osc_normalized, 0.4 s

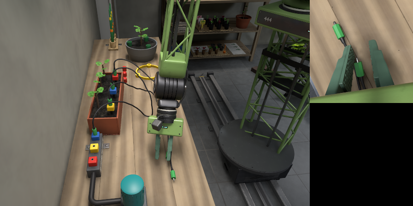R 912 100 26, 38 38 -84, 70 -71 0, 26. Base. Camera 1237 485 646, -48 -63 -61, -80 60 0

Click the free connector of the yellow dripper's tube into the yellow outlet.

[0.013, 0.050, -0.107, 0.000, 0.000, 0.000, 0.49, 0.000, 0.000, 0.000]
